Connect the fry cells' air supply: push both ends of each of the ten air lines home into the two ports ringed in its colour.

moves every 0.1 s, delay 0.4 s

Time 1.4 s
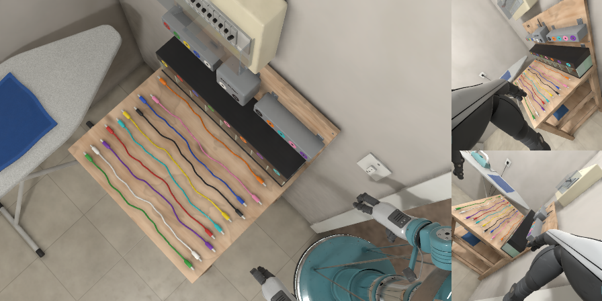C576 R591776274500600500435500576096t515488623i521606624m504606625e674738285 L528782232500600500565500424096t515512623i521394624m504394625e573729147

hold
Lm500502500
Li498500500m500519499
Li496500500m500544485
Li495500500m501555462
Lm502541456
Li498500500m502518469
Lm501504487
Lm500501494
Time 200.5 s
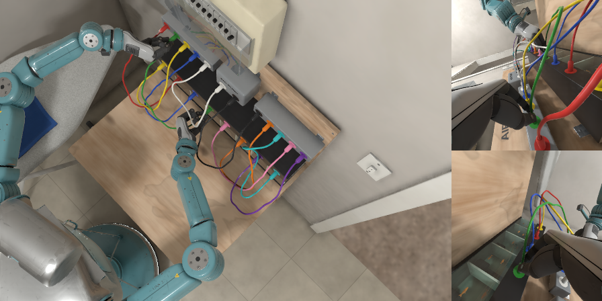C576 R479838362565545561430504571000t514541625i516557626m507544570e485795249 L453804409570544557433510574000t516461624i516444626m507456569e345797368

R498499499494501506500 L499499499495500506500
R498499499497501504500 L500499499497500504500
Rm500500499 L499499499
hold
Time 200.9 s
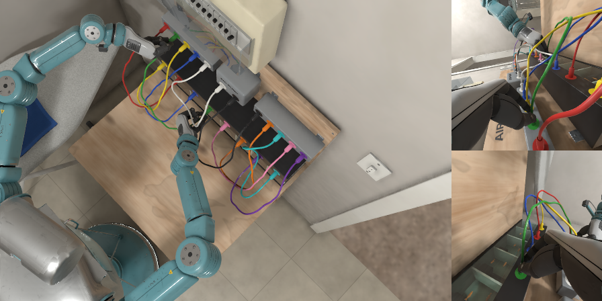C576 R479838361561557555431504572000t514541625i516557626m507544570e481788251 L453804409565556551433510574000t516461624i516444626m507456569e349792366

hold
R498500500t501508497i501491497m500499500 L499500500t500492498m500500501
R499500500t501502499i501496498m500500502e502504499 L500500500t500497499i501505498m500501502
R499500500t501494500i500502499e503506499 L500500500t500504500i500498499m499501504
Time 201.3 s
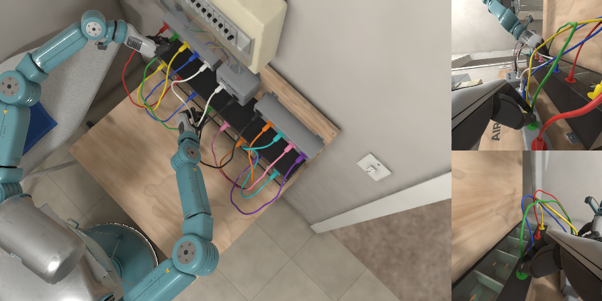C576 R479838361559561552431504573000t514541625i516557626m507544569e479785252 L453804409563561549433510573000t515461624i516444626m507456569e352791365

Rt501491500i500505500m499501503e503506499 Lt499508500i499494499m499500504
R497498498t501491500i499505500 L497498499t500508500i499493499
R495496495t500497500i499502500m500500503 L495497497t500502500i500498500
R491490489t500495500i499505500m500499503 L491494496t500504500i499495500
R486484483t500490500i500510500m500499503 L487492496t500509500i499491500
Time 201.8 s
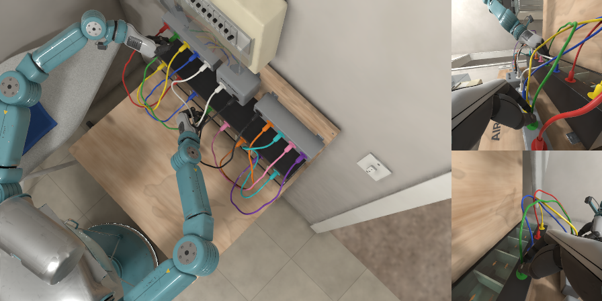C576 R479838362559561552431504572000t514539624i516558625m507544570e480786252 L453804409563561549433510573000t515462625i516444626m506457571e353791365

R482478478t500485500i500515500m500499502 L483491498t500514500i499485500
R480476474 L482491500t500512500i500487500
R480474473 L482491501
R480475472499500500500 L481492500
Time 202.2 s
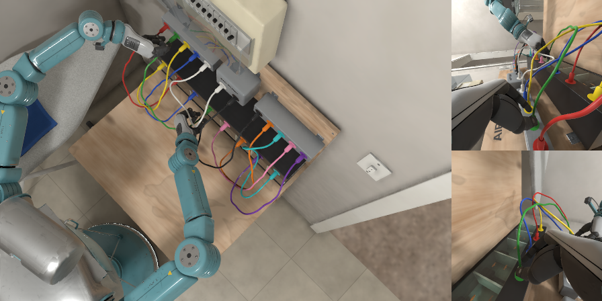C576 R476835358559561552431504572008t515531625i515563625m506544575e482784248 L450802408562561549433510573007t515469625i515438625m506456574e348790366

R480476473m500500499e499479480 L479492497
R480479474500501500500e496479483 L477493493500499500500
R481485476500503500500m500500499e497485487 L473496483500496501500
R482491478500505500500m500500499e497489491 L468498473499493501500
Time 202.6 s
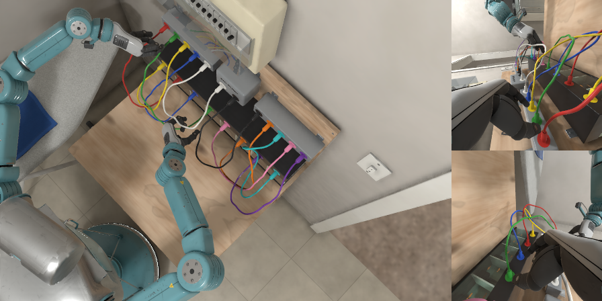C576 R468824347559561553431504572027t515517625i515577625m506543576e484777239 L443798408563561549433510573027t515482625i515423625m506456574e341789366

R482495480500505500500 L464498465499492500500
R482496481500505500500 L463500462500492500500e450501487
R483497481499506501500 L463500461500492501500
R483497481500506500500 L463500461499491501500
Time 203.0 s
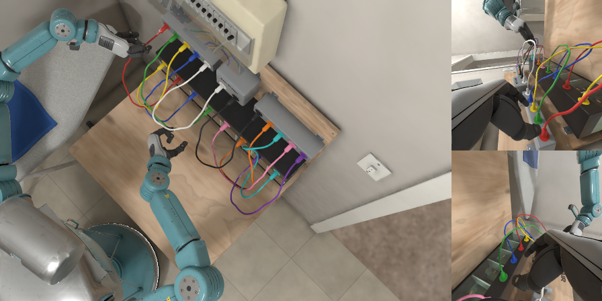C576 R460817337560561552432504574028t515517625i515577625m506543575e483771234 L434796404561561551431509571028t515483625i515423625m506456574e331788366

R482497482500506500500 L463501461499491501500
R482498482500506500500 L464501461499492501500
R483497482500506500500 L465500463499492501500
R485498483500505500500e489487501 L468500466499492501500
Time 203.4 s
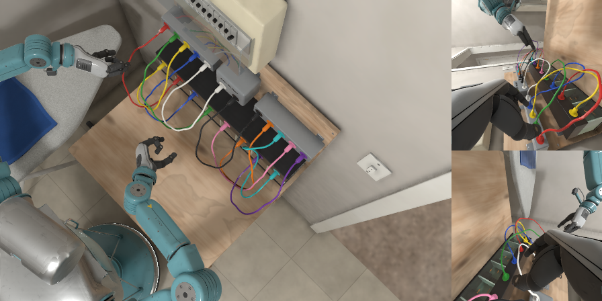C576 R453815329564561547438504579028t515517625i515577625m506543574e481767232 L418795389554561558422509562028t515483625i515423625m506456574e310789360

R488498487500504500500 L475501474499494501500
R493499491499503500500 L484501483500496501500
R497500496 L493501492
L498500498
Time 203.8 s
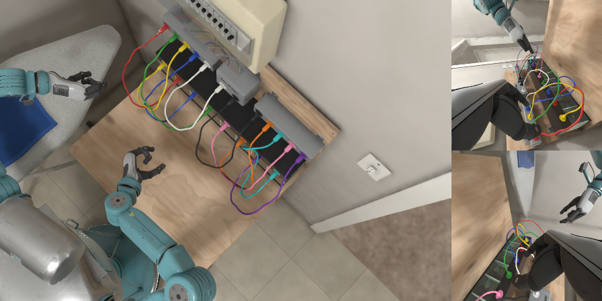C576 R446814320568561541446504584028t515517625i515577625m506543574e478763233 L402795373546561565415509551028t515483625i515423625m506456574e296796355

hold
hold
hold
hold
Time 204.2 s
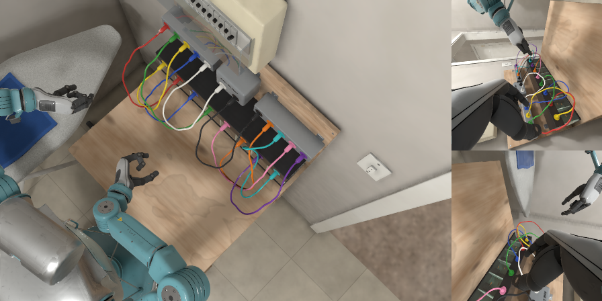C576 R443813316569561538449504586028t515517625i515577625m506543574e475760233 L395795365541561568411509545028t515483625i515423625m506456574e292799352

hold
hold
hold
hold
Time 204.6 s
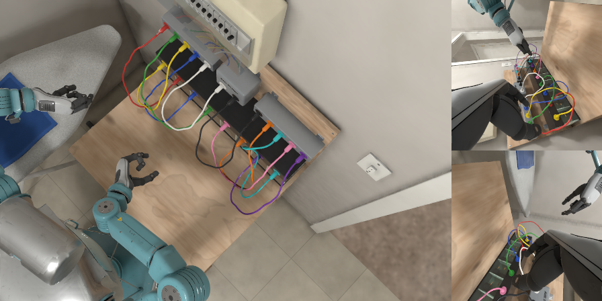C576 R443813316569561538449504586028t515517625i515577625m506543574e475760233 L394795365541562567411508546028t515483625i515423625m506456574e292799352

hold
hold
hold
hold
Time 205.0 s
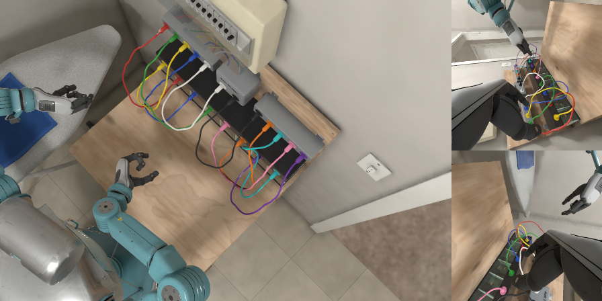C576 R443813316569561538449504586028t515517625i515577625m506543574e475760233 L394795365541562567411508546028t515483625i515423625m506456574e292799352

hold
hold
hold
hold
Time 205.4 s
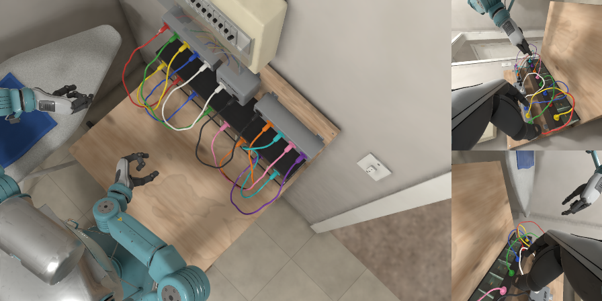C576 R443813316569561538449504586028t515517625i515577625m506543574e475760233 L394795365541562567411508546028t515483625i515423625m506456574e292799352

hold
hold
hold
hold
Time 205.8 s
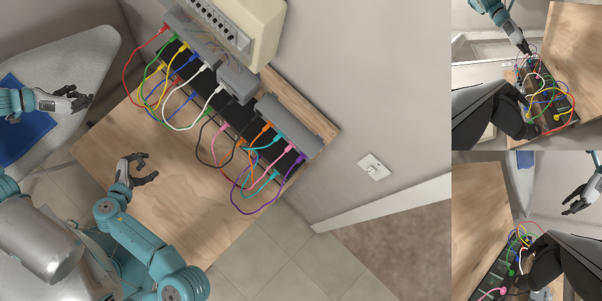C576 R443813316569561538449504586028t515517625i515577625m506543574e475760233 L394795365541562567411508546028t515483625i515423625m506456574e292799352

done
